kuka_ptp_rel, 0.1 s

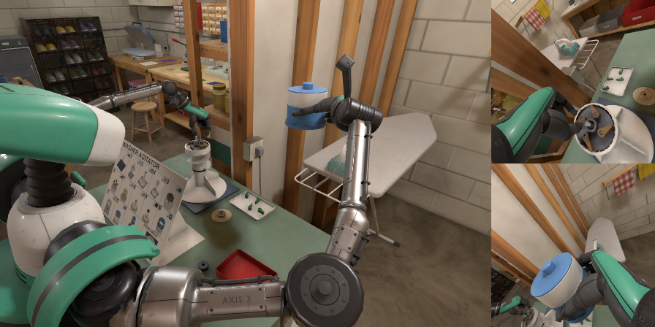R joints 104 54 -69 81 114 -49 56, 625 -153 483, 7 93 -37, 100 -9 -2, 91, tips 15 -11 123, 20 96 126, 3 95 126, -13 93 122, -28 94 107. L joints 118 58 -106 73 113 -61 -21, 616 332 255, 0 0 -100, -84 54 0, 6, tips 15 -32 125, 16 -62 125, 6 -44 75, -10 -40 66, -22 -39 60. Torso joints 254. Base. Camera -12 -541 738, 61 61 -50, 71 -71 0

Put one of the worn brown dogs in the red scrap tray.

R: GRIP(76.2)
L: PTP_REL {A1 -0.31, A2 -0.02, A3 0.03, A4 -0.14, A5 0.02, A6 0.21, A7 -0.20}
L: GRIP(5.8)
